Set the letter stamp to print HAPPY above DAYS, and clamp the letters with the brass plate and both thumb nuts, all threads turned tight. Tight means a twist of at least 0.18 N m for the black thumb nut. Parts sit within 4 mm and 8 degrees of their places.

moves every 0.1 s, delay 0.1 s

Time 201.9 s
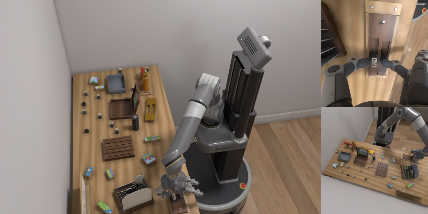C545 R522846451505600503598495519032t500473658i530619662m500528660r470624657e560752534

R500489500i500503497m500497500
R499483500500500501500i500503497m500496499
R496476502499501502500
R487470507495505504500
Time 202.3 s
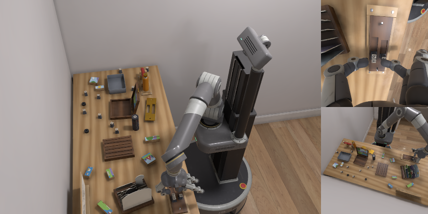C545 R521840451503600503598496519030t500473658i530616664m500526661r470624657e561752536

R478469512490511506500
R472474517487518508500i500506495
R469483519485523508500
R468489520484525506500
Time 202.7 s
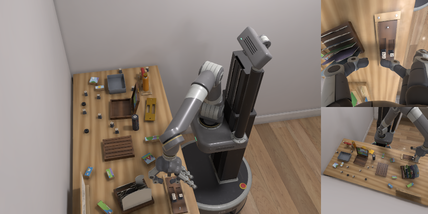C545 R511828456492599488600507497029t500473658i530617664m500525660r470625657e564745547

R468491521485526505500i500505496
R469493522485526504500i500505496
R469495523485526503500i500505496
R469496525485526502500i500504496
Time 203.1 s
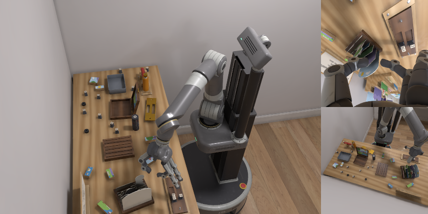C545 R497824465477593471590508456029t500473658i530621660m500525660r470625657e569740562

R469497526485526501500
R469497527484526500500
R469497528484526500500
R470498530484526499500
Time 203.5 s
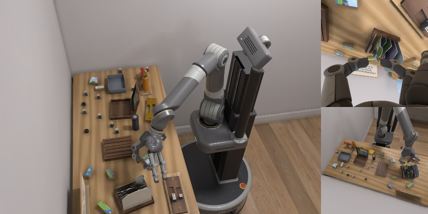C545 R482823477463585462565494424029t500473658i530624657m500525660r470625657e572738573

R471498532484526498500
R471498533484526498500
R471499534484525497500
R472499535484525496500
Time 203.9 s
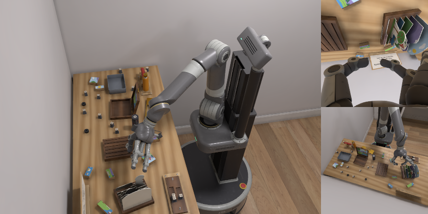C545 R469822491449576459529471409029t500473658i530624657m500525660r470625657e575738580

R473499537484525496500
R474499539484526496500
R475500539485525495500
R476500540484525495500
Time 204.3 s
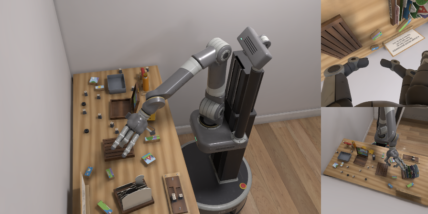C545 R457821508439570463491448415029t500473658i530624657m500525660r470625657e576738583

R477499542484525495500
R479499544484525495500
R480500544484526494500
R481499545485525494500
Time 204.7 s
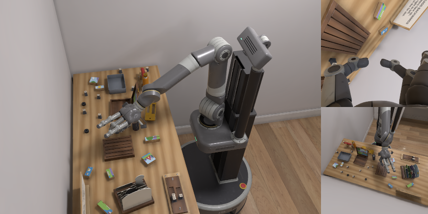C545 R447821527432567471457431441029t500473658i530624657m500525660r470625657e577738585

R482499546485525495500
R485500547484525496500
R487500547484525496500
R489499548484526496500
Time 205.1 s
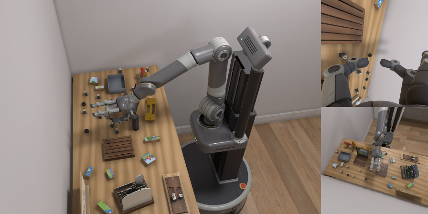C545 R440821548428567481436425481029t500473658i530624657m500525660r470625657e578738585

R490499548484526497500
R492500548483525498500
R493500549483525499500
R495500550483525499500
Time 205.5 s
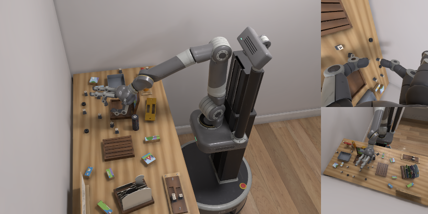C545 R436821569426567492434430527029t500473658i530624657m500525660r470625657e578738585

R498500549483525500500
R500500549484525501500
R501499549484525501500
R503499549483526501500
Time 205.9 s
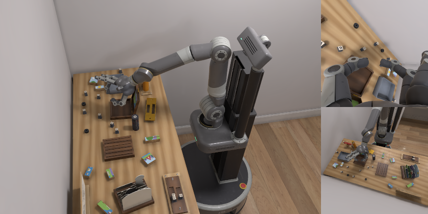C545 R435821591425566504453442566029t500473658i530624657m500525660r470625657e578738585

R505500549483526501500
R507500549484525501500
R508500549484526500500
R510500547485526500500
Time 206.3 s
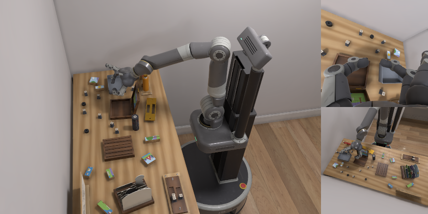C545 R438821613428567515485463592029t500473658i530624657m500525660r470625657e578738585

R511500546485526500500
R513500546485527499500
R514500545486527499500
R516500544487527499500
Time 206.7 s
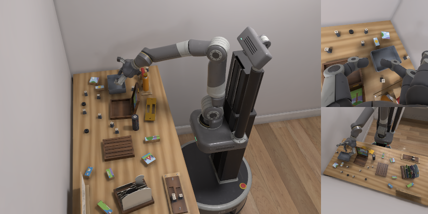C545 R444821634437573526524487596029t500473658i530624657m500525660r470625657e576738585

R517501543487527499500
R518501542488528498500
R519501540489528498500
R520501539489528498500
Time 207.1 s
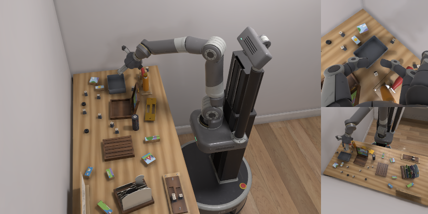C545 R452821653451580535562504578029t500473658i530624657m500525660r470625657e571738586

R521502537490529497500
R521503536491529496500
R520503532493526496500e474505502
R513502520496516497500
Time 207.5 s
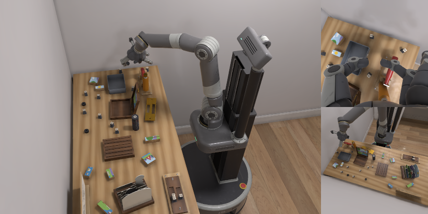C545 R462822670471588539590511543029t500473658i530624657m500525660r470625657e563739589

R503500505499505499500
hold
hold
R510503513497512497500
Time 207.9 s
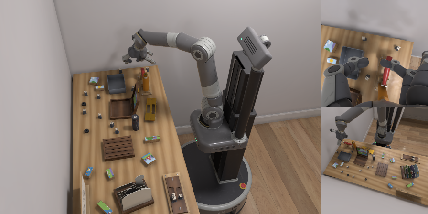C545 R464823673476589539594510534029t500473658i530624657m500525660r470625657e558740589

R520505527495525495500
R523508533495529493500
R525509531495529491500
R525513529497527490500
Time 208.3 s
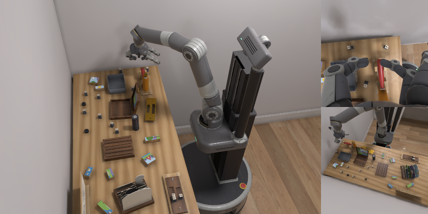C545 R473825684498593537600503498029t500473658i530624657m500525660r470625657e548743591

R522519526498523489500
R518525519499516490500
R513529513500508492500
R507524507
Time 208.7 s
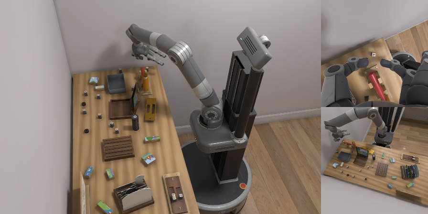C545 R483835694522592531594488469029t500473658i530624657m500525660r470625657e531752597

R502518502
R501510500500500500500
R500505500
R500503500
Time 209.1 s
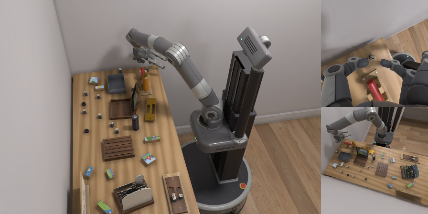C545 R484841695524592531594486468029t500473658i530624657m500525660r470625657e527755598

R500503499
R500503499
R500503500
R500502500
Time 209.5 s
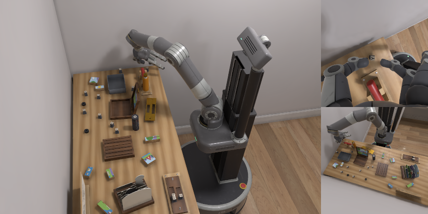C545 R484843695524592531594486468029t500473658i530624657m500525660r470625657e527755598

hold
hold
hold
R500507501t500501499m500497499
R500514501t500506498i500496504m500490496r500496504
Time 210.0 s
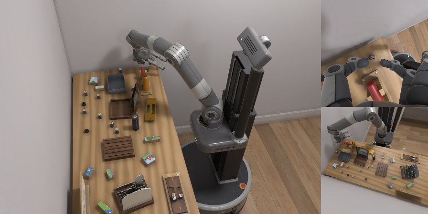C545 R484843695524592531594486468029t500473658i530624657m500525660r470625657e527755598

R500517500t500502499i500500501m500496498r500500501
R501516500t500507498i500495504m500490496r500495504
R501513500t500499500i500501499m500500501r500501499e499501503
R500508500t500500501i500503497m500503502r500503497
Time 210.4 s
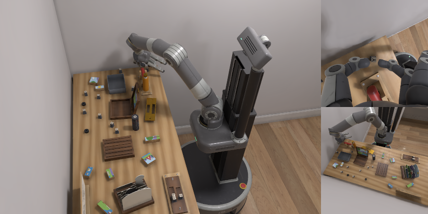C545 R484850695524592531594486468019t500476657i530622659m500518658r470622659e525757599

R500503500i500503497m500506503r500505496
Rt500499501i500505496r500505496
Ri500505496
R500500500i500505496
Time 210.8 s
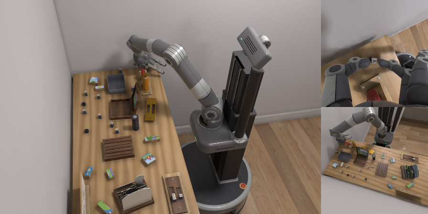C545 R484852695524592531594486468021t500476658i530619662m500521660r470623659e524757600

Rt500505500i500503497m500496500
Ri500501499
Rt500505500m500495500
Rt500504500m500495500
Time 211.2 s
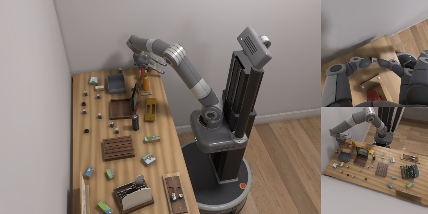C545 R484852695524592531594486468017t500479658i530622659m500519660r470623659e524757600

Rt500503500m500495500
Rt500503500m500495500
Rt500504500m500495500
Rt500499499m500499499
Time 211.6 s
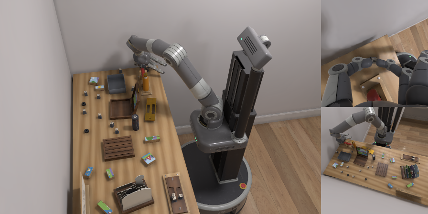C545 R484852695524592531594486468008t500482658i530623659m500514660r470623659e524757600

Rt500501498i500499500m500496497r500499501
Ri500496503r500496504
Rt500503498i500495504m500496498r500494505
R500498500t500503499i500497503r500494505
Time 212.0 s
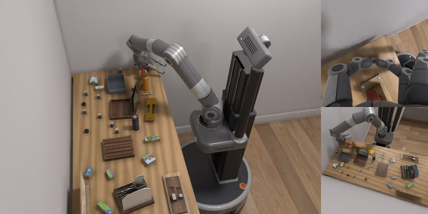C545 R484852695524592531594486468008t500482658i530619662m500513659r470622660e524757600

R500496500r500495504
R500493500i500500499m500496499r500496503
R500491500
R500487499i500497502r500498501
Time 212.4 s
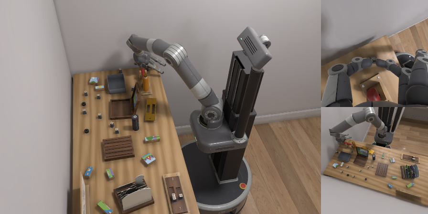C545 R484851695524592531594486468008t500482658i530614666m500513660r470615665e525756599

R499483498i500493505r500498502
R496471495500498501500i500492505r500497502
R493460489499496502500i500495503r500496502
R488459477498488505500i500498501r500498501
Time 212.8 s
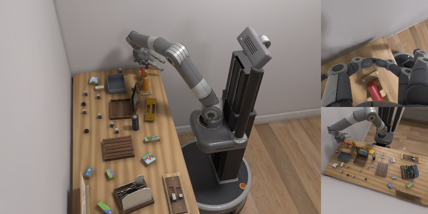C545 R483842694523592532594487469007t500482658i530608669m500513660r470612667e528754598

R483465467498479507500i500499500m500496498r500498501
R481474462498473507500r500496502
R481482461499471506500
R482488461500470505500
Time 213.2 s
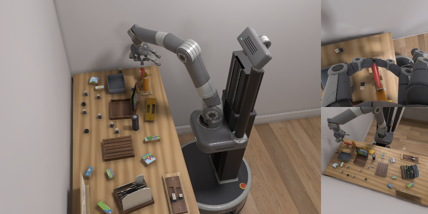C545 R476827681505594533600495497008t500482658i530605671m500513660r470609669e543745592

R483490460501470504500
R484492460502470503500
R485493460503469502500
R487493460503470502500
